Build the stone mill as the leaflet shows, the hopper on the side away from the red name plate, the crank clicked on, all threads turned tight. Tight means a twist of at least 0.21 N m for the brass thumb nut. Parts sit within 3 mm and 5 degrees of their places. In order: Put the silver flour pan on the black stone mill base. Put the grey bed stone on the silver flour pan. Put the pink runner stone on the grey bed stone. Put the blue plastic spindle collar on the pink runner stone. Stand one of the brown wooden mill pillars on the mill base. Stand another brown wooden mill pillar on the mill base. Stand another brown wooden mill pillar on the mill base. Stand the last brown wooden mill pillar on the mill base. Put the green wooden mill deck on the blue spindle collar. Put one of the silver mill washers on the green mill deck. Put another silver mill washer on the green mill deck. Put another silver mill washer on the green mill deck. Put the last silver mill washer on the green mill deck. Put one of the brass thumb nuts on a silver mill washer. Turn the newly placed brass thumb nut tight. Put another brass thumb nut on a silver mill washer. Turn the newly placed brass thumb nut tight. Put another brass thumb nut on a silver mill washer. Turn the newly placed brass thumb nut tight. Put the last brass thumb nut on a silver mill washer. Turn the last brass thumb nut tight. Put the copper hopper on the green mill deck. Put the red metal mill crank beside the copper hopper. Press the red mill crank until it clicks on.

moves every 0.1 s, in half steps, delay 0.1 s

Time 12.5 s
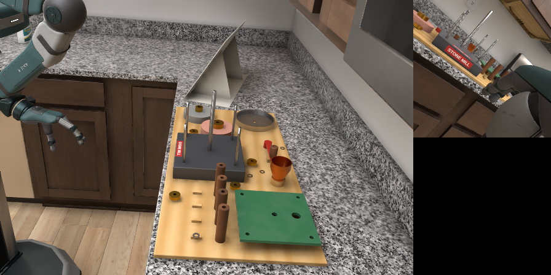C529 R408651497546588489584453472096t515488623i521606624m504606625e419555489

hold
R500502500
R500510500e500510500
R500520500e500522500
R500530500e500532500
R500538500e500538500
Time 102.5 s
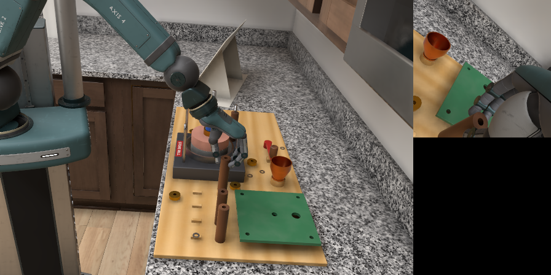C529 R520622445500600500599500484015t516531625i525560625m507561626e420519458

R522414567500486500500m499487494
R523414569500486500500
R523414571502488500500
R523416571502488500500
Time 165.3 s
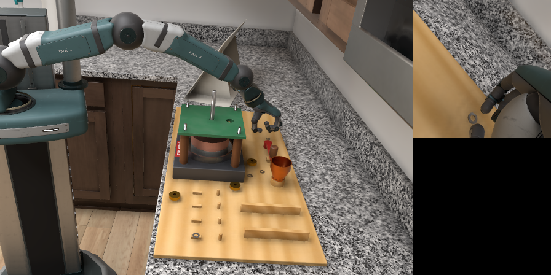C529 R561653535500600500598500519009t518529606i518565608m506543574e452569510

R512516500
R516526502
R516530502
R510524500
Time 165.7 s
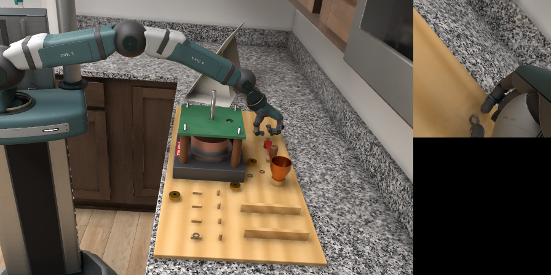C529 R563657535500600500598500519010t518529606i518565608m506543574e453574510

R504518499
R500508500
hold
hold
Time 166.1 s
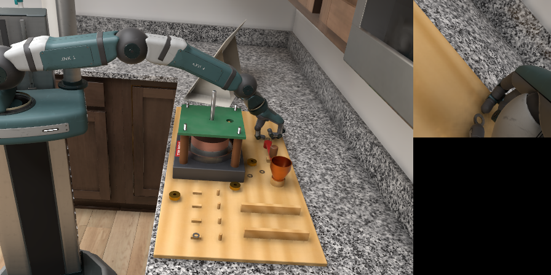C529 R564660535500600500598500519009t518529606i518564607m506543574e454579511

Rt499505500i500495500
hold
Rt500504500
R498500500t500502500i500496500
Ri500496501
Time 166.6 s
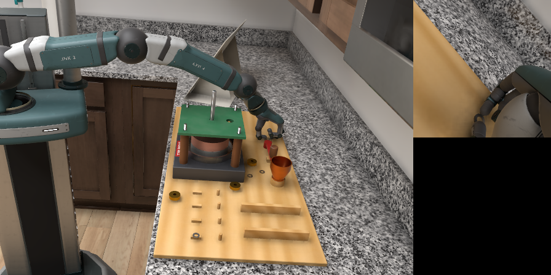C529 R564660535500600500598500519003t517534606i518560607m506543574e454579511

Rt500498500i500500501
Rt500500499i500499499m500500499
Rt501502498i501496498m500500497
Rt501504498
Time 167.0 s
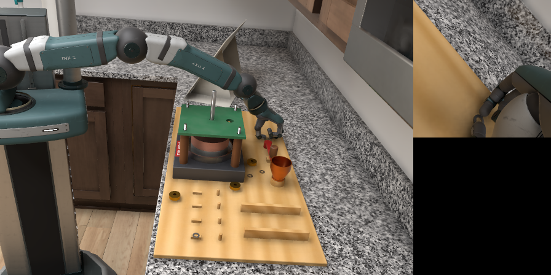C529 R564660536500600500598500519003t517533606i518559608m506543573e454579511

Rm500500497
Rm500500497
Rm500500497
Rm500500497
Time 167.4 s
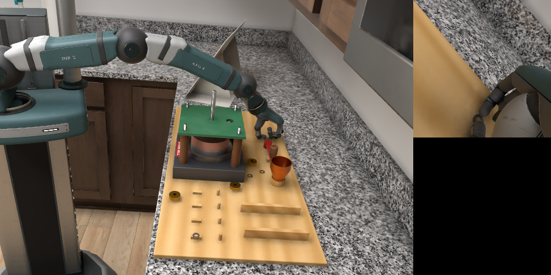C529 R564660536500600500598500519003t518533606i519559608m506543570e454579511

hold
R500494500m500500497
R500486500
R500468498
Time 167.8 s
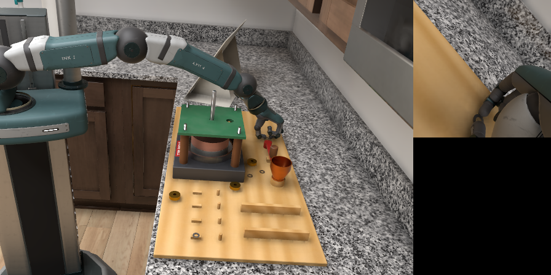C529 R564660536500600500598500519003t518533606i519559608m506543567e454578511

R500450498m500501499
R493424497
R485404496
R466394489
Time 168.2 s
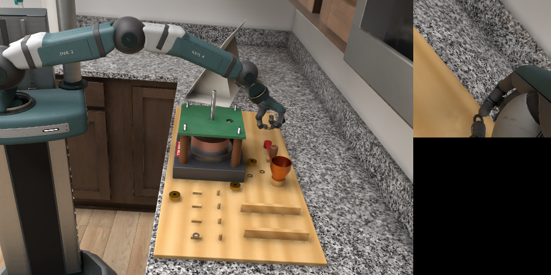C529 R564647535500600500598500519003t518533606i519559608m506544565e453572510

R444404480
R421424474500502502500
R406442470
R398454469500502502500
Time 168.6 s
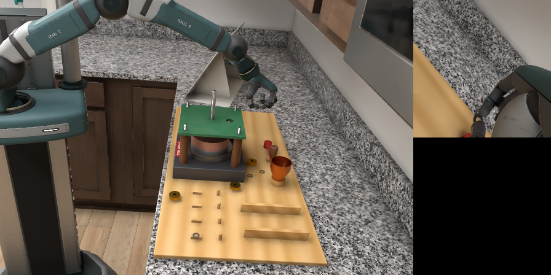C529 R551629531500600500598499518003t518533606i519559608m506544565e443549508

R396460467
R394462466500502502500
R393464464500504502500
R393464464
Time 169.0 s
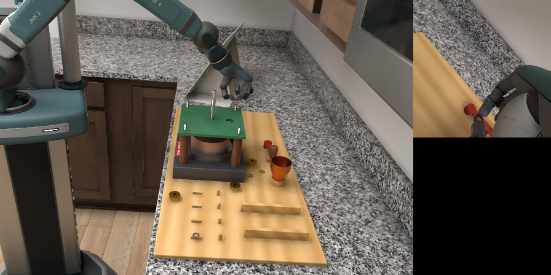C529 R529620524501600500599499516003t518533606i519559608m506544565e426529504

R393464464500504502500
R396466465
R400472467498504502500
R415492471
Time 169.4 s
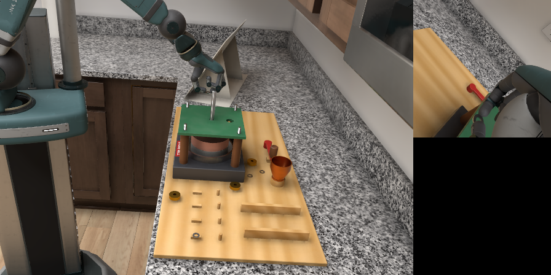C529 R507613517501600500599499513003t518533606i519559608m506544565e406517499

R434512478500504502500
R461522486
R485522494
R496514499
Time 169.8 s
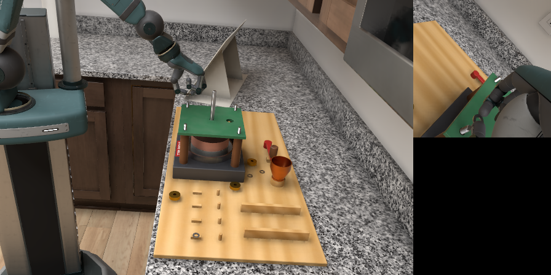C529 R495615513501600500599499511003t518533606i519559608m506544565e394513497

hold
hold
hold
R502506498
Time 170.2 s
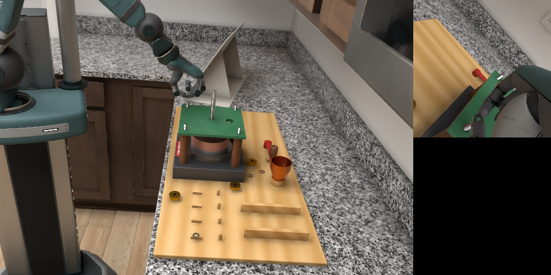C529 R495616513500600500599500511003t518533606i519559608m506544565e395513497

R504512497
R502514498
R502512498498498502500
R500508498
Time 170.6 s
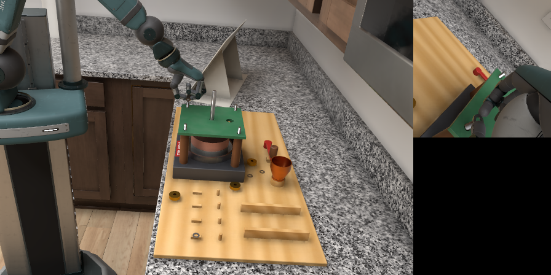C529 R495619513500600500599500511003t518533606i519559608m506544565e396513497

R500506500500500500500
R500504500t500503499i501496498
R500502502
R498502500
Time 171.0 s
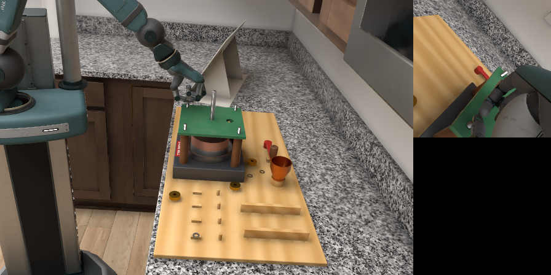C529 R495620512500600500599501512003t518533606i519558608m506544565e398513498

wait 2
R500500498
R502500498
R502502500
hold
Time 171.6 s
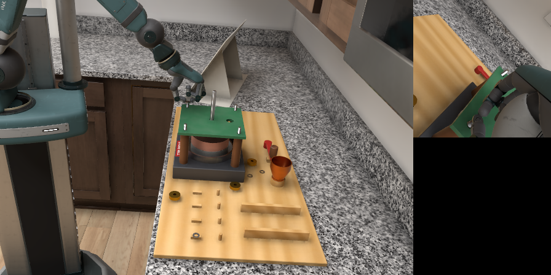C529 R495620512500600500599500512003t518533607i519558608m506544565e398514498

R500504500
hold
hold
hold
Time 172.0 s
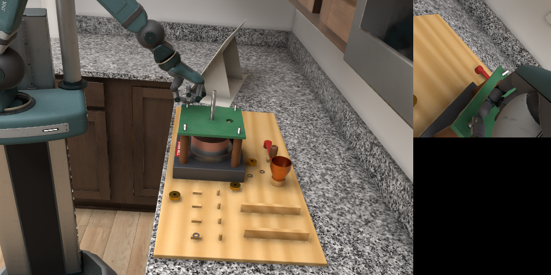C529 R495621512500600500599500512003t518533607i519558608m506544565e398514498

R498506500
R498512500
R500514500
R500512500
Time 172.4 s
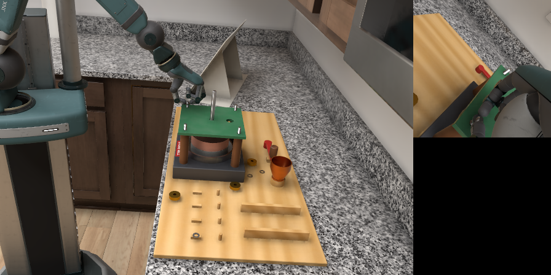C529 R495622512500600500599501512003t518533607i519558608m506544565e399514498

hold
hold
hold
Rt500502499i500498499
Rt500501500i500499500
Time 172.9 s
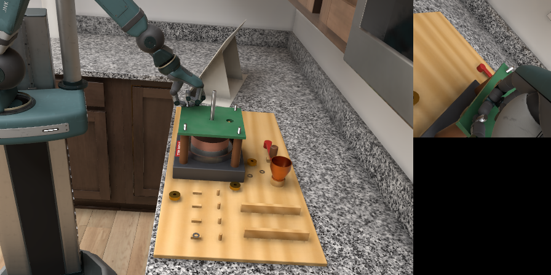C529 R495624512500600500599500512003t518533607i519558608m506544565e400514498

Rt500498500i500502500
R500500500t500495500i500505500
Ri500506500
Rt500498500i499505500m500499505
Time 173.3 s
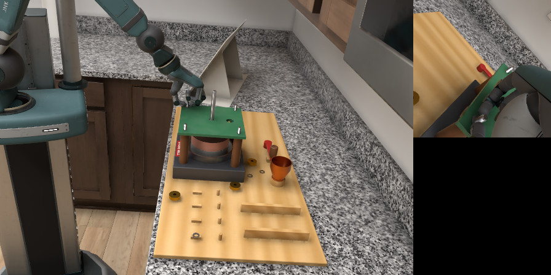C529 R495624512500600500599500512006t518531607i519560608m506544565e400514498

Rm500500506
Rm500500506
Rm500500505
hold
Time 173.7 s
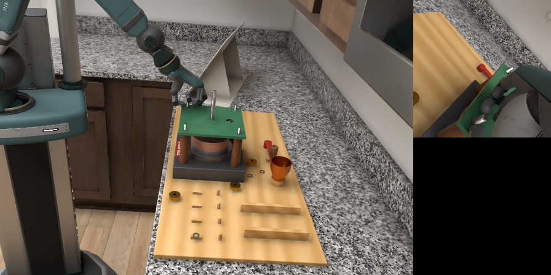C529 R495624512500600500599500512010t518529607i518565608m506544570e400514498

R500492500
R500478500m500500501
R500454500
R498430500
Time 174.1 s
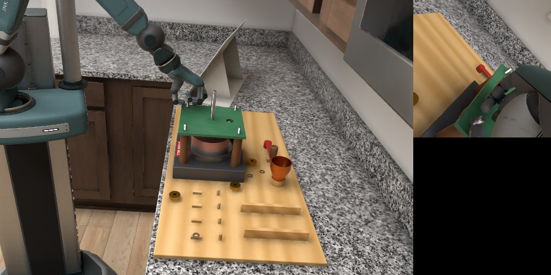C529 R495622512500600500599500512010t518529607i518565608m506544573e399514498

R498420500
R500426500
R500444500
R500464500
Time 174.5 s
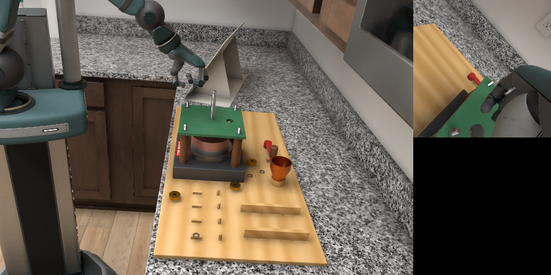C529 R495607513500600500599500512010t518529607i518565608m506544574e390512497

R500480500
hold
hold
hold
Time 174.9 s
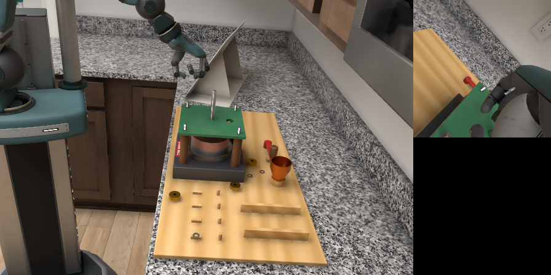C529 R495601513500600500599500512010t518529607i518565608m506544574e388511496

hold
B501500500
B508500500
B522500500
B538500500
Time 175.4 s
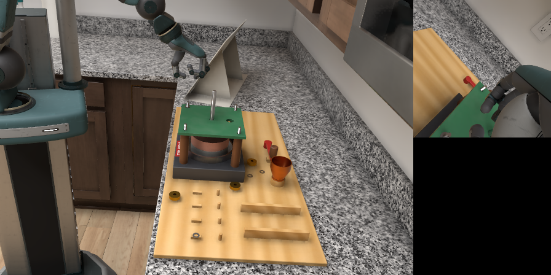C529 R495602512500600499599500512010t518529607i518565608m506544574e388511496

R503500491 B550500500
B557500500
B559500500
B555500499
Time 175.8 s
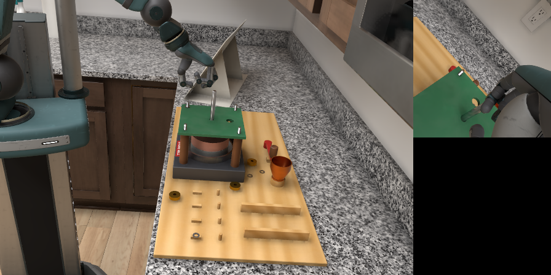C529 R502602493500600500599500512010t518529607i518565608m506544574e394511477

B546500499
B534500500
B518500500
hold
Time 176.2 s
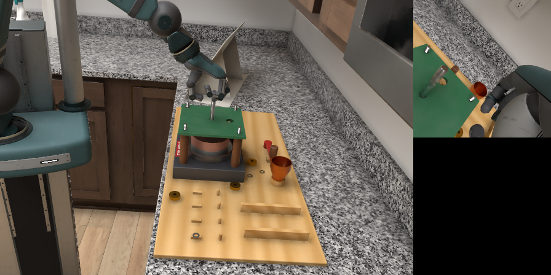C529 R508602474499600500599501512010t518529607i518565608m506544574e400511458

hold
hold
hold
hold
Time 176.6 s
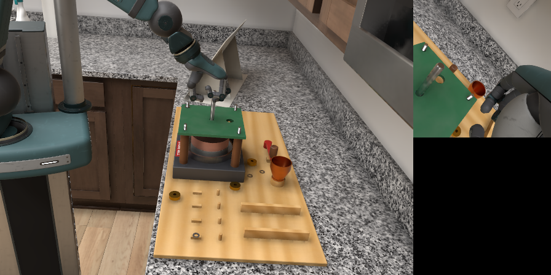C529 R508602473500600500599500512010t518529607i518565608m506544574e401511457

hold
hold
hold
R500502498t500501500i500499500
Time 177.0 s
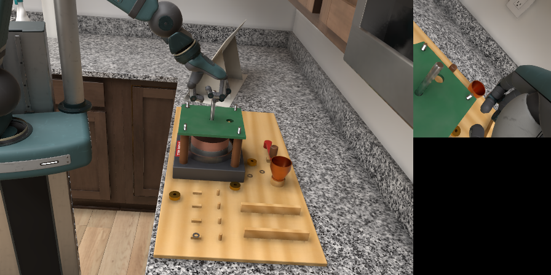C529 R508602473500600500599500512010t518529607i518565608m506544574e401511457

R498508490500502500500t500502499i500498499
R496520476500506500500t500504498i500496498m500500497
R495536454500510500500t500501499i500499499m500500501
R494552436500514500500t500502499i500498499m500500499
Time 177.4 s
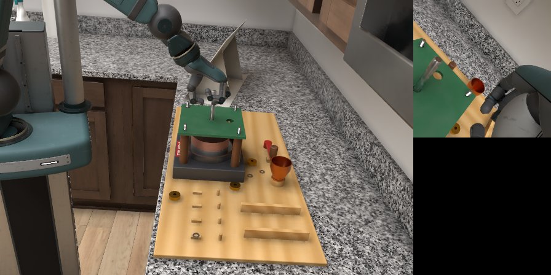C529 R508604471499600500600501510007t518531606i518563607m506544573e401511457

R490564425500518500500t500502500i500498500m500500497
R490566419500520500500m500500497
R491568414500520498500t500499501i500501501m500500502
R491568414500518498500t500498501m500500502
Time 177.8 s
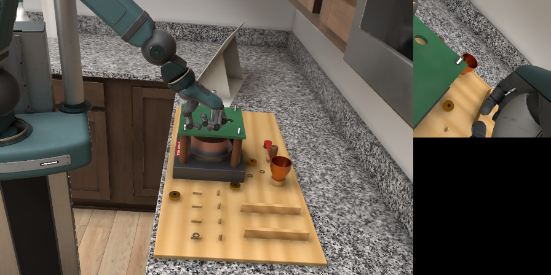C529 R506616457499600500600501498004t518533605i518561607m507543570e405512455

R491568414498518500500m500500502
R489568415500520500500m500500502
R489568413500520500500
R489566413500520500500
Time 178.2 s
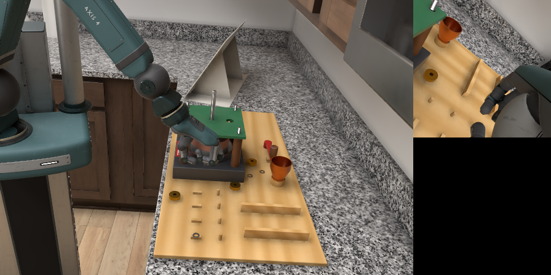C529 R504630440500600500599500484006t518532606i518562607m507543573e414515451

R489566417498518500500
R490562423498516498500
R492552432498514498500
R493540444500512500500
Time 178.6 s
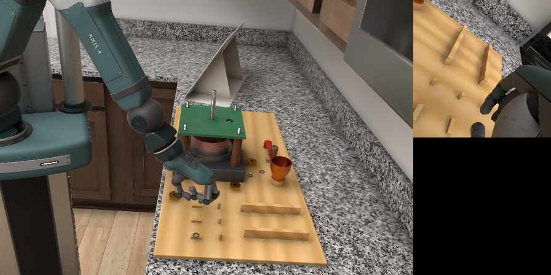C529 R502644423500600500596500471006t518532606i518563607m507543574e424520443

R494526462500508500500
R494516477500506500500
R496508488
hold
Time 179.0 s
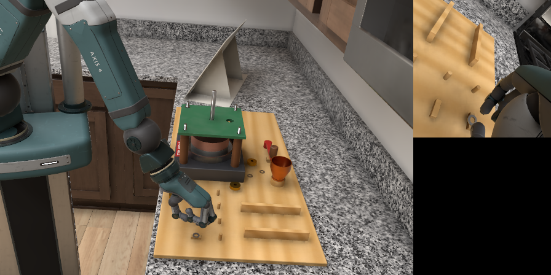C529 R501651415500600500593500464006t518532606i518563607m507543574e429524439

hold
hold
R506508497
R511518494
R515528494
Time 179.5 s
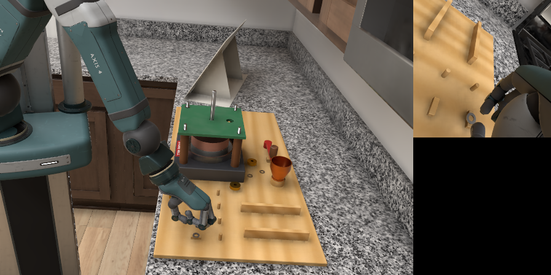C529 R502652414500600500593500464006t518532606i518563607m507543574e430524438

R515530494498498498500
R508526497
R504518499
hold
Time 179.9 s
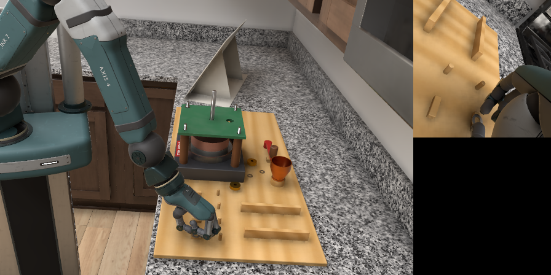C529 R504657413500600499594500465006t518532606i518563607m507543574e435529436

hold
Rt500505500i500496501
hold
R498502500i500496501
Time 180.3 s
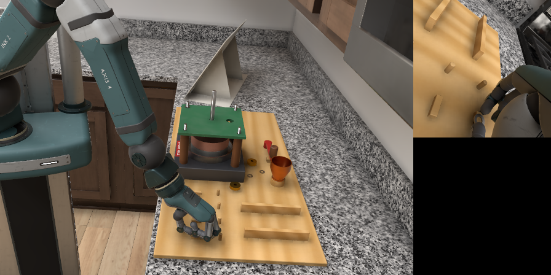C529 R505658413501600499594499465006t518532606i518562607m507543574e435529436

Rt500498500i500500501
R498502500t500500499i500498499m500500499
Rt501502498i501497498m500500497
R498500500i501497499
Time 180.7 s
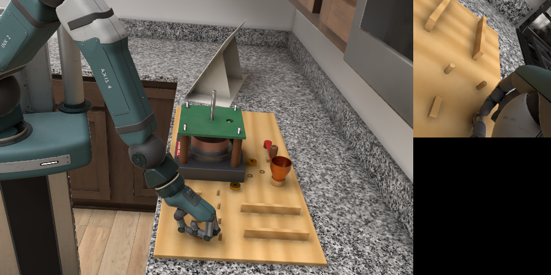C529 R505658413501600499594499465003t518534606i518560608m507543574e435529436

Rt500503499m500500497
Ri500497499m500500497
Rm500500497
Rm500500497
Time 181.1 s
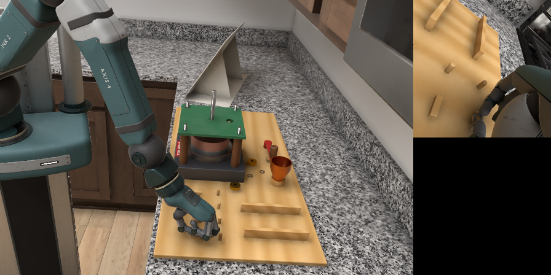C529 R504658413500600499594499465002t518534606i519559608m507543570e435529436

Rm500500497
R500494500
R500486500m500500497
R499474504
